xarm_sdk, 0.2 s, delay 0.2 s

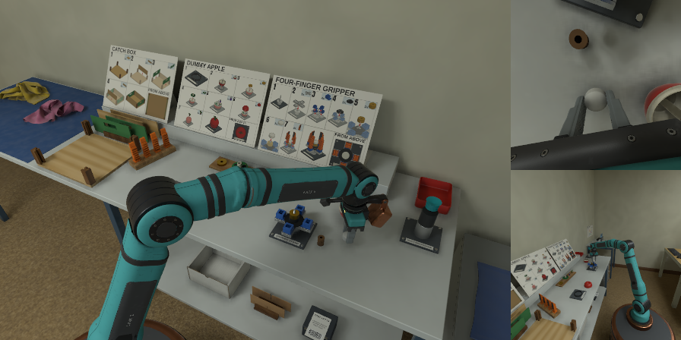R 718 437 36, 0 0 -100, -17 98 0, 32. Base. Camera 563 -353 891, -13 78 -61, 99 15 -3
arm.set_servo_cartesian([718.4, 437.4, 36.5, -179.8, 0.1, -170.1])
arm.set_gripper_position(248)
base.move(0.0, 0.0, 0.0)

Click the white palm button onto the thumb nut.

arm.set_servo_cartesian([655.4, 448.4, 110.4, -179.9, 0.3, -170.0])
arm.set_gripper_position(0)
